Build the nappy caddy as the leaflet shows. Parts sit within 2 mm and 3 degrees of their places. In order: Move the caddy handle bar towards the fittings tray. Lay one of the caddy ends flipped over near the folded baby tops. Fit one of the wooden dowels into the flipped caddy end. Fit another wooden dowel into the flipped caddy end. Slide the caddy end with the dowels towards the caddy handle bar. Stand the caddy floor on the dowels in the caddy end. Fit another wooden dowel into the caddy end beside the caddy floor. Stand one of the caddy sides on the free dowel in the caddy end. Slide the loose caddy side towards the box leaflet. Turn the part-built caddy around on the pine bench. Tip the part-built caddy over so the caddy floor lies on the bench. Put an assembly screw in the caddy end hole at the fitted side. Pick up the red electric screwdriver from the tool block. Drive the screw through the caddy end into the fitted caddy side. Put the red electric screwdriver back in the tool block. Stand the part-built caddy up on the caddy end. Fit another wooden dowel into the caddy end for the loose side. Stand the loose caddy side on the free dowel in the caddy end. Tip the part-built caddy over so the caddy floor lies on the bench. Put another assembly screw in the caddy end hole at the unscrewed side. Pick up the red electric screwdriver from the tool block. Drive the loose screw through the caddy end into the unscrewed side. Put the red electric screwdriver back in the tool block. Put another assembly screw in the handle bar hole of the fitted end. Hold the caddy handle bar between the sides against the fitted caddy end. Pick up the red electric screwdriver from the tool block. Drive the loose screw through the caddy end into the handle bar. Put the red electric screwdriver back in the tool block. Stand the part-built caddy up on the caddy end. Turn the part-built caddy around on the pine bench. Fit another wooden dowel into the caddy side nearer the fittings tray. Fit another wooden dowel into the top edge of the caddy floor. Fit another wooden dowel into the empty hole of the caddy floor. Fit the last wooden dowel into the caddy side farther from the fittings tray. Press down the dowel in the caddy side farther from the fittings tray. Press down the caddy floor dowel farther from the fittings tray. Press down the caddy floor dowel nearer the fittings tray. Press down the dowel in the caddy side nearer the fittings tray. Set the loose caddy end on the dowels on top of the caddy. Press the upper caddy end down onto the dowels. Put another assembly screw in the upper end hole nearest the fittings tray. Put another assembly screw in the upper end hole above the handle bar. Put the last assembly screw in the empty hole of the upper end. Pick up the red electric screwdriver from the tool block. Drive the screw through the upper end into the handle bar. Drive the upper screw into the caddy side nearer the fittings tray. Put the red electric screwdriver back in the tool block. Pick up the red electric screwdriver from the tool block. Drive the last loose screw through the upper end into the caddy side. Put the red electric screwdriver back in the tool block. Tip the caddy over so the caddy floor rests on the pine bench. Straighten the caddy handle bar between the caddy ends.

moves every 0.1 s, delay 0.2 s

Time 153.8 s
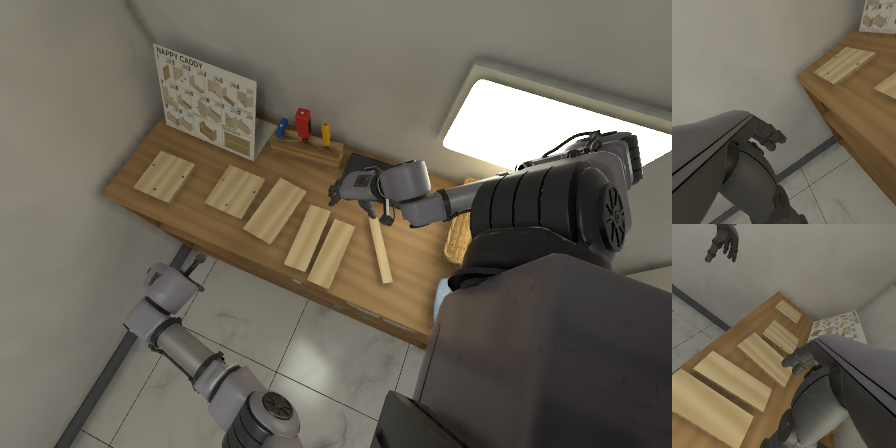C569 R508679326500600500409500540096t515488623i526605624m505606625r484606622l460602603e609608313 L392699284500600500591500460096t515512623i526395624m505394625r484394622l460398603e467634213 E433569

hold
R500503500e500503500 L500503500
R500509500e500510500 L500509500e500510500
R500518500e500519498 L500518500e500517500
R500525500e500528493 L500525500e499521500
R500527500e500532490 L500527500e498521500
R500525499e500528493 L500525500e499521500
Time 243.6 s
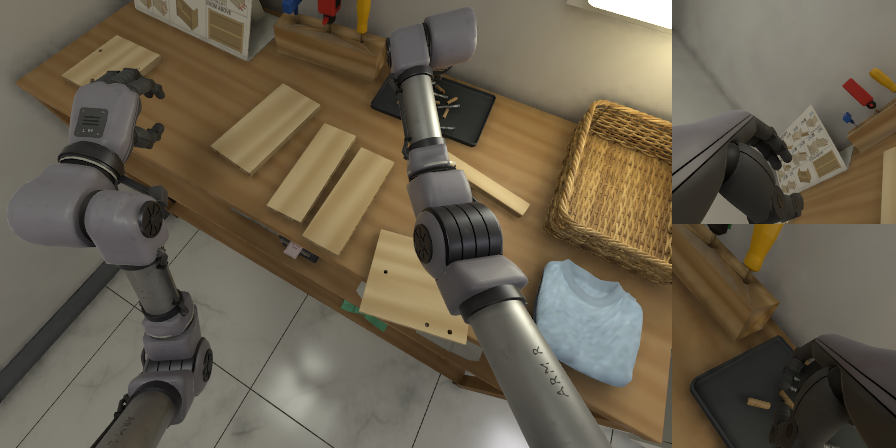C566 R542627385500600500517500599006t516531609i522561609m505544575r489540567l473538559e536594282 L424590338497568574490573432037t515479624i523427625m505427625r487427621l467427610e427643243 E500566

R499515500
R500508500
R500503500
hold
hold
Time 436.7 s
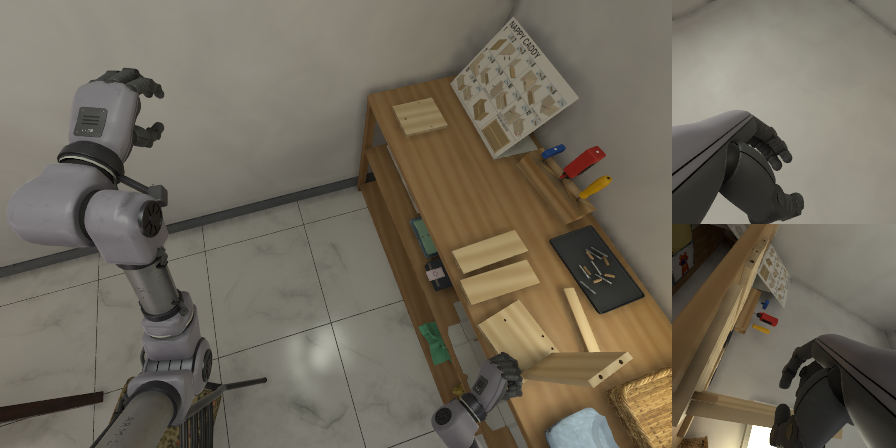C566 R612708233600507501501468595007t515531608i522563610m505543574r489540566l473538559e564644164 L424590339497567574490573433036t515479624i523428625m505428625r487428622l466427610e427643243 E500566

R509502550495495517500
R510503555493493521500
R511502556492492524500
R512502556492492524500
R511502549493492523500
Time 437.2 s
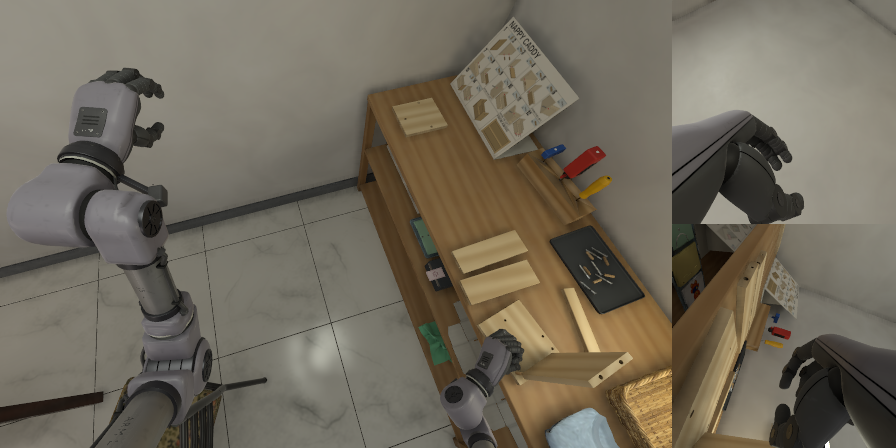C566 R616710253595532507501476597007t515531608i522563610m505543574r489540566l473538559e571645168 L424590339497567574490573433036t515479624i523428625m505428625r487428622l466427610e427643243 E500566

R509502542494493521500
R508502532494494518500
R507502527495495515500
R507502522496495513500
R506502519496496512500
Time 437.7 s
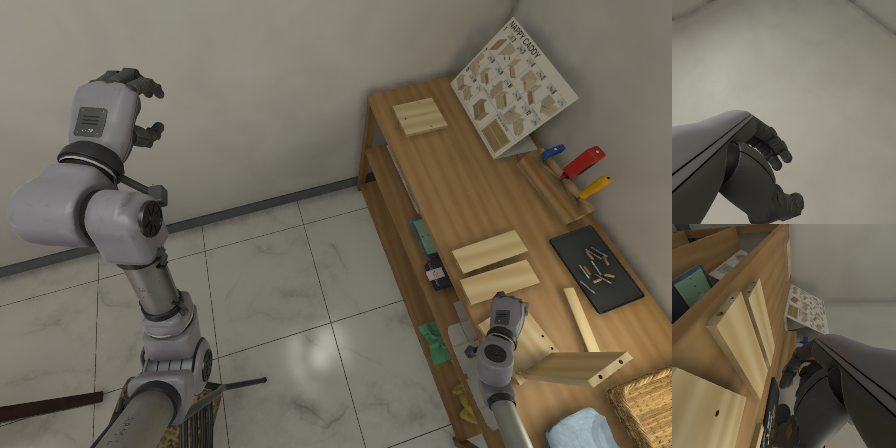C566 R621713276576564512496487599007t515531608i522563610m505543574r489540566l473538559e580645176 L424590339497567574490573433036t515479624i523428625m505428625r487428622l466427610e427643243 E500566

R506501516497497511500
R505501514497497510500
R506502511497498509500
R505501511497498508500
R505501511497498508500
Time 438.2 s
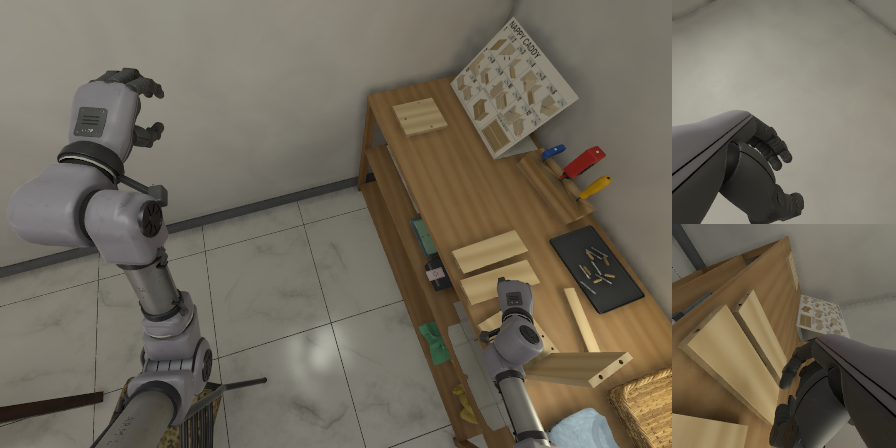C566 R624714284560579512491491599007t515531608i522563610m505543574r489540566l473538559e583646183 L424590339497567574490573433036t515479624i523428625m505428625r487428622l466427610e427643243 E500566

R504502511497497509500
R505502510497497509500
R505502510497497509500
R506502510497497509500
R505502510496497510500
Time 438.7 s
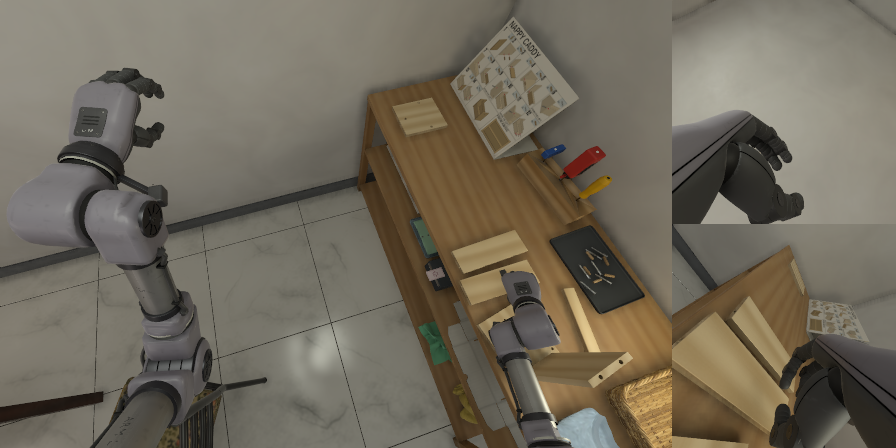C566 R626715290547587511488494599007t515531608i522563610m505543574r489540566l473538559e587645189 L424590339497567574490573433036t515479624i523428625m505428625r487428622l466427610e427643243 E500566

R506502509496497511500
R506502509496496511500
R507502509496496511500
R507503509496496512500
R507503508496496513500
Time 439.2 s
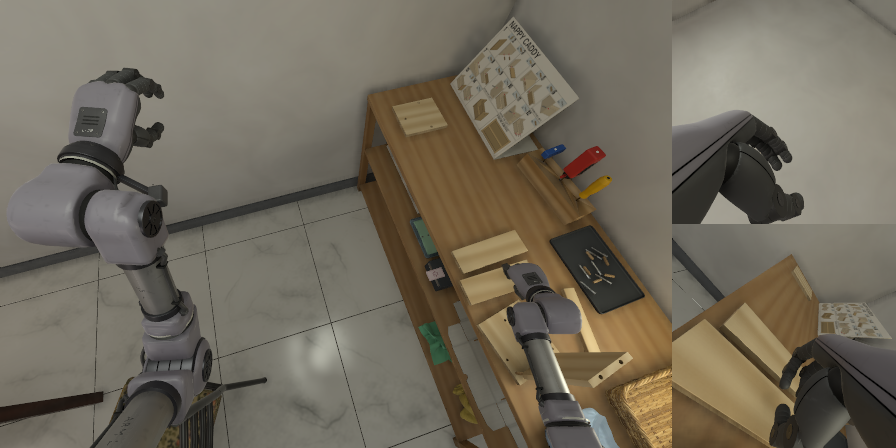C566 R628717294531595508482498598007t515531608i522563610m505543574r489540566l473538559e595642197 L424590339497567574490573433036t515479624i523428625m505428625r487428622l466427610e427643243 E500566

R507503507496496513500
R507503505496497513500
R506502504496497512500
R505502502497497509500
R503501501498497507500
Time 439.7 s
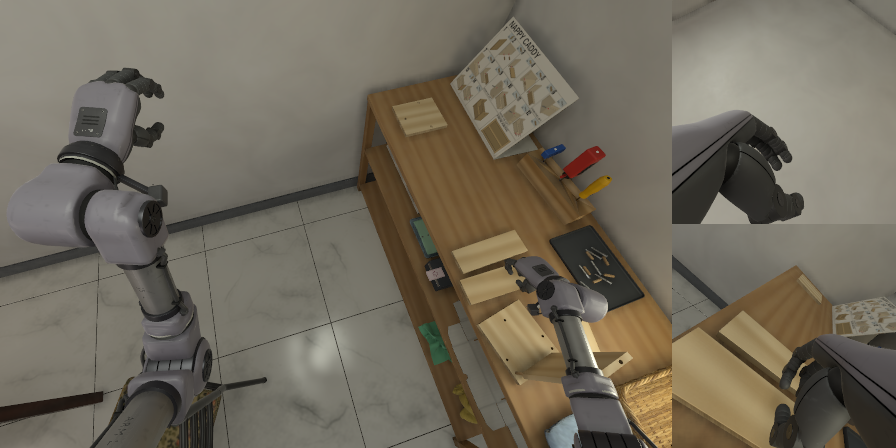C566 R631719298509600503476499597007t515531608i522563610m505543574r489540566l473538559e602637209 L424590339497567574490573433036t515479624i523428625m505428625r487428622l466427610e427643243 E500566

R502501500498499504500
R501500499499500502500
hold
hold
hold
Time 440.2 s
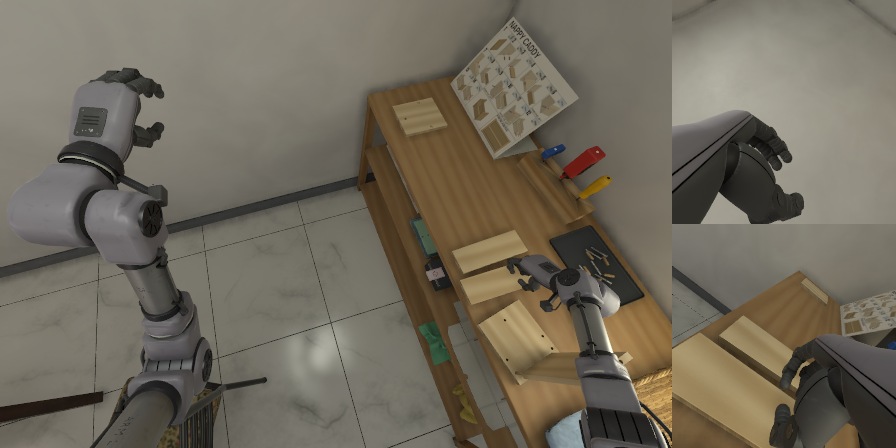C566 R632719298500600500473500596007t515531608i522563610m505543574r489540566l473538559e603635213 L424590339497567574490573433036t515479624i523428625m505428625r487428622l466427610e427643243 E500566

hold
B504497498
B513490493
R501499502 B526479486
B537470481
B541467478
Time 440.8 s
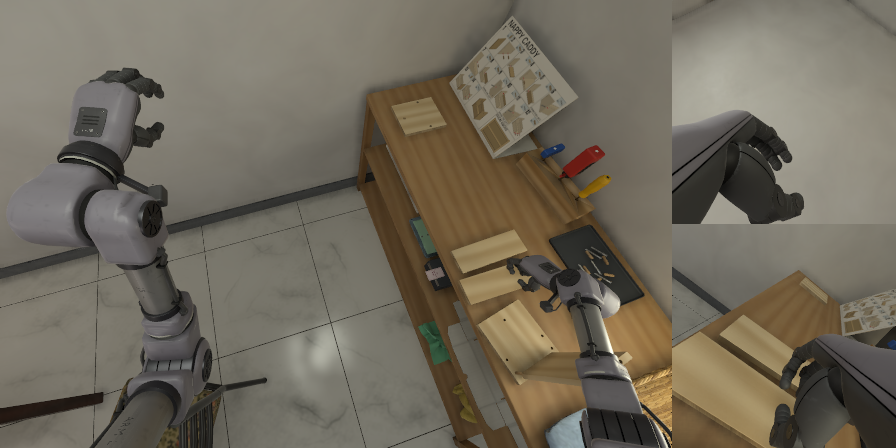C566 R632719297500600500473500596007t515531608i522563610m505543574r489540566l473538559e605635214 L424590338497568574490573433036t515479624i523428625m505428625r487428622l466427610e429643246 E500566

B540468478
B534473482
B521483489
hold
hold
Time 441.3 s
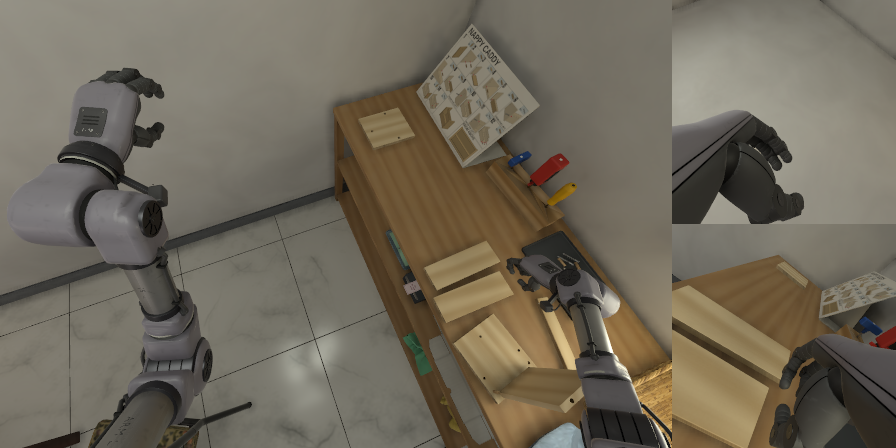C566 R632718298500600500473500596007t515531608i522563610m505543574r489540566l473538559e604635214 L424590339497567574490573433036t515479624i523428625m505428625r487428622l466427610e428643244 E500566

hold
hold
hold
hold
hold
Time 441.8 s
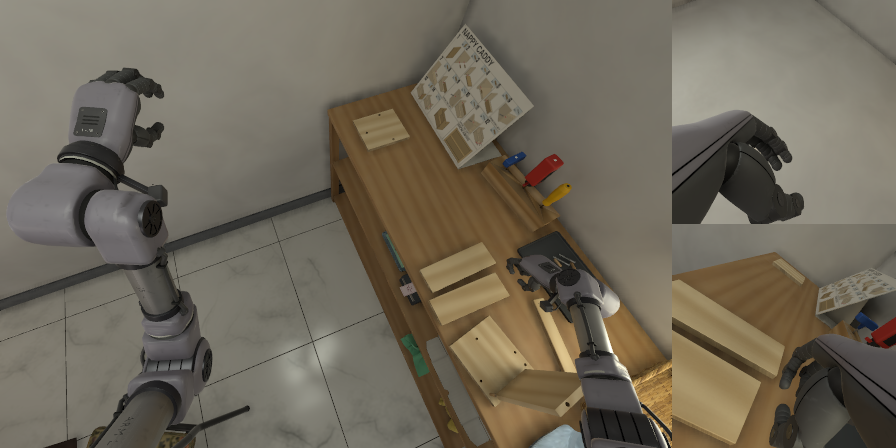C566 R632719298500600500473500596007t515531608i522563610m505543574r489540566l473538559e603635213 L424590339497567574490573433036t515479624i523428625m505428625r487428622l466427610e427643243 E500566

hold
hold
Rt500498503i500503504m500500503
Rt500489511i501514513m500502517r500498510l500499503
Rt500473516i502531516m500519539r500507535l501497520
Rt500465512i503536510m500552547r498533553l497518544
